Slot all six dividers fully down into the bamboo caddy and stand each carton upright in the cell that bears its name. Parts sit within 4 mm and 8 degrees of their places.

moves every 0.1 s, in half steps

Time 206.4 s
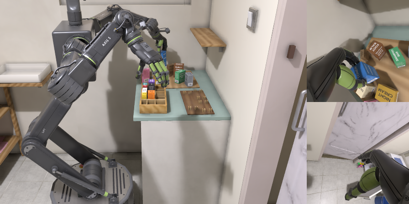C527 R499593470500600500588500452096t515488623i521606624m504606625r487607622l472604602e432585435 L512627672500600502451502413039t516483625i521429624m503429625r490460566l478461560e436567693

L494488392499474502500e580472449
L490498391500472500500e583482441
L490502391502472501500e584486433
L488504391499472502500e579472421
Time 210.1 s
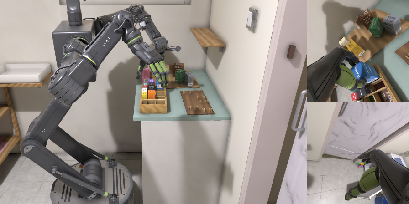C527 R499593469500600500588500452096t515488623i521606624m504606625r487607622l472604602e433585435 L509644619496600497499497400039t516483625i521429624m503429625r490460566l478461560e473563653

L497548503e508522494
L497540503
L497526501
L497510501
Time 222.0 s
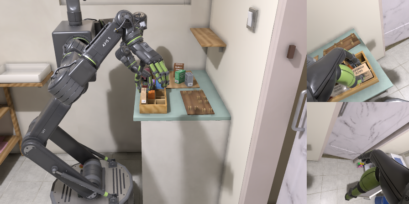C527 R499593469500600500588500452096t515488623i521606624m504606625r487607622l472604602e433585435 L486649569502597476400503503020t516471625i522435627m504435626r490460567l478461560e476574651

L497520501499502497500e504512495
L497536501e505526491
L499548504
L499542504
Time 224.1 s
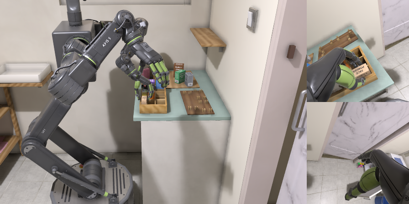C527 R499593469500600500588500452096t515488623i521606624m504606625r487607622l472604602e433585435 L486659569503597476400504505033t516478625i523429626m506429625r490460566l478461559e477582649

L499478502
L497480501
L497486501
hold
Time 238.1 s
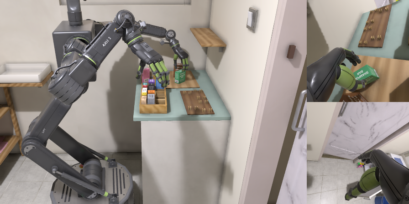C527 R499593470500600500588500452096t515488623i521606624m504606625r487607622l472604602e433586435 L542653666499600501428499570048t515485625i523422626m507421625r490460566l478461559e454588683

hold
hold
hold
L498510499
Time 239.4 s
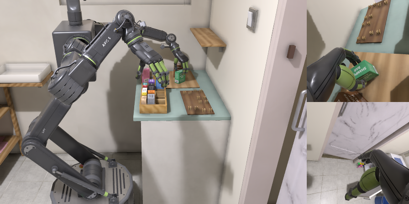C527 R499593470500600500588500452096t515488623i521606624m504606625r487607622l472604602e432586435 L542659667500600503429498570045t515483625i523424626m506423625r490460566l478461559e455590682

hold
hold
Lt500496499i499503499m500503499
Lt500494499i499504499m501504500
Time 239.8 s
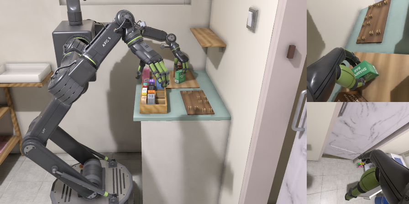C527 R499593470500600500588500452096t515488623i521606624m504606625r487607622l472604602e432586435 L542659666500600503429498570034t516478625i521429626m504429625r490460566l478461559e455590682

Lt501492498i498505498m501505499
Lt501491498i499505499m501505499
Lt500489498i500505499
Lt500488498
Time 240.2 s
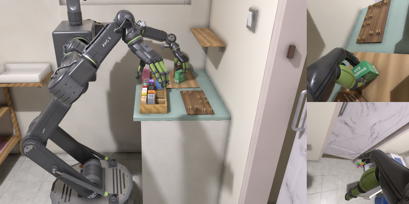C527 R499593470500600500588500452096t515488623i521606624m504606625r487607622l472604602e432586435 L542659667500600503429498570033t517478624i520430625m504430626r490460566l478461559e455590682

hold
hold
L493478489500498500500
L486456474500496500500
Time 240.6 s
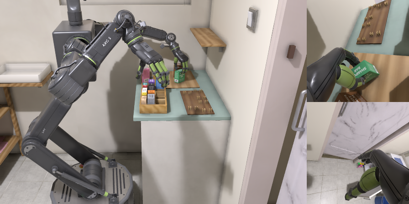C527 R499593470500600500588500452096t515488623i521606624m504606625r487607622l472604602e432586435 L542656665500600503428498569032t517477624i521430625m505430626r490460566l478461559e454589682

L473436455500492500500
L462426439500488500500
L455422428500484500500e463434523
L452426423498482499500e470436515
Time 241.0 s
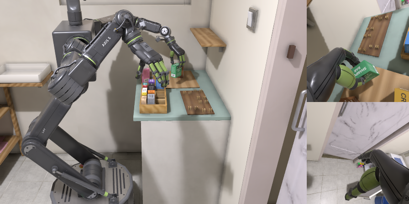C527 R499593470500600500588500452096t515488623i521606624m504606625r487607622l472604602e432586435 L535643654500600503422498563032t517477624i521430625m505430626r490460566l478461559e446577688

L448438417498480499500e474440508
L443450413499476502500e478440501
L439462410499472502500e490442492
L436474407497468501500
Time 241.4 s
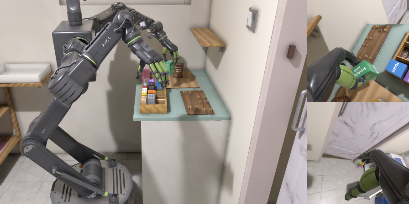C527 R499593470500600500588500452096t515488623i521606624m504606625r487607622l472604602e433586435 L521632633500600503411499546032t517477624i521430625m505430626r490460566l478461559e441564689

L434484408497466501500
L433490410498464499500
L436494409498464499500
L436496409498466499500
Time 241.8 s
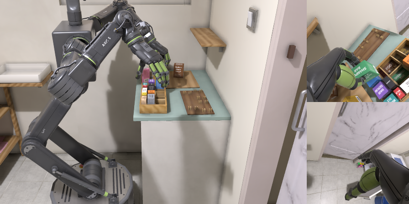C527 R499593470500600500588500452096t515488623i521606624m504606625r487607622l472604602e433585435 L507630613501600502403500522032t517477624i521430625m505430626r490460566l478461559e446558684

L438508409500468500500
L443520413500470500500
L460528432497480501500e566498429
L475530456497490501500e547508448
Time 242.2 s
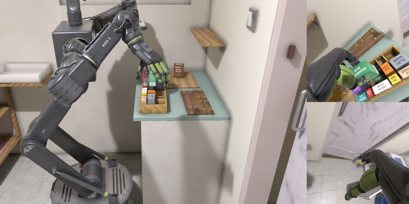C527 R499593469500600500588500452096t515488623i521606624m504606625r487607622l472604602e433585435 L497635596501600501400501505032t517477624i521430625m505430626r490460566l478461559e461556670

L487520481
hold
hold
hold
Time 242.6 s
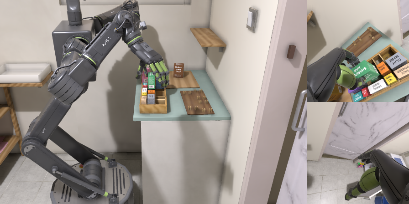C527 R499593470500600500588500452096t515488623i521606624m504606625r487607622l472604602e433585435 L496637595500600501400500504032t517477624i521430625m505430626r490460566l478461559e464558667

L497516501504498501500
L497534501505496504500
L497544503503498503500
L497542503
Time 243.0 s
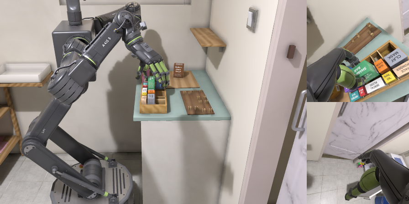C527 R499593469500600500588500452096t515488623i521606624m504606625r487607622l472604602e432585435 L496644595498600504400498503032t517477624i521430625m505430626r490460566l478461559e467561664

L497526503
hold
L497498501
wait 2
L499498502
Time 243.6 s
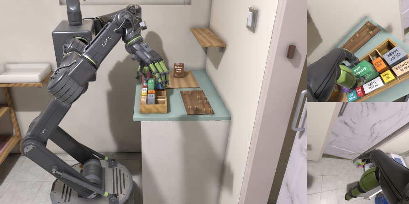C527 R499593469500600500588500452096t515488623i521606624m504606625r487607622l472604602e432585435 L496647595498600504400498503032t517477624i521430625m505430626r490460566l478461559e468564664

L500500500
L497510501
L497520501e507510492
L497534501e510520489
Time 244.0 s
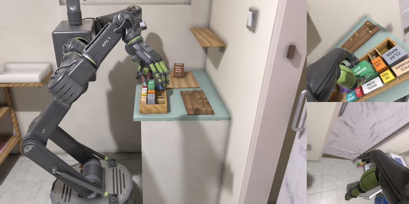C527 R499593469500600500588500452096t515488623i521606624m504606625r487607622l472604602e433585435 L496649595499600504400498503032t517477624i521430625m505430626r490460566l478461559e468566664

L497544501e512534489
L497538501e509528497
L499524504
L497512501
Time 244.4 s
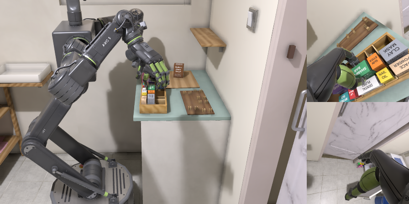C527 R499593469500600500588500452096t515488623i521606624m504606625r487607622l472604602e433585435 L496657595498600504400498503032t517477624i521430625m505430626r490460566l478461559e470571662

hold
Lt498499500i501501500m499500499
Lt498498500m498501498
L497502503i501503500m498502498
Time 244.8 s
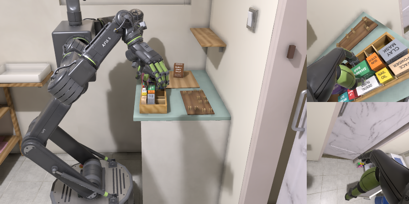C527 R499593469500600500588500452096t515488623i521606624m504606625r487607622l472604602e433585435 L496657595498600504400498503034t515477624i521429625m504428625r490460566l478461559e470571662

Lt498497500i501504500m499504498
Lt499497500i500504500m500503499
Lt500499500i500501500m501501500
Lt500501500i499498500m500498501
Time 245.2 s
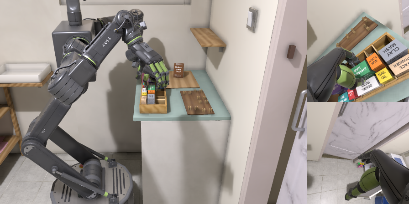C527 R499593469500600500588500452096t515488623i521606624m504606625r487607622l472604602e433585435 L496657595498600503400498503034t515478625i522429626m503429625r490460566l478461559e470571662

Lt500503499i499496499m500496500
Lt500505500i499496500m500496500
Li500497500
Lm500499500
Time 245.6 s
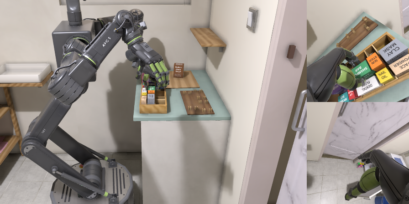C527 R499593469500600500588500452096t515488623i521606624m504606625r487607622l472604602e433585435 L496657595498600504400498503039t516479624i521424626m503424625r490460566l478461559e470571662

Lt499505501m500501500
Lt499505501
Lt499506501
Lt499505500
L495496503t499505500
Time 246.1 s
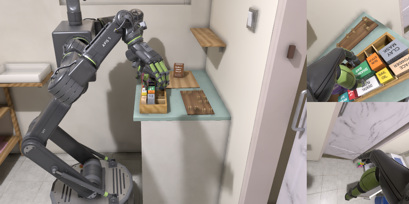C527 R499593469500600500588500452096t515488623i521606624m504606625r487607622l472604602e433585435 L496657595498600504400498503041t515481625i521424626m503425625r490460566l478461559e470571662

L495488503
L497480501
L497480501t500499500i501500500m502499500
L497486501t500498500i502500500
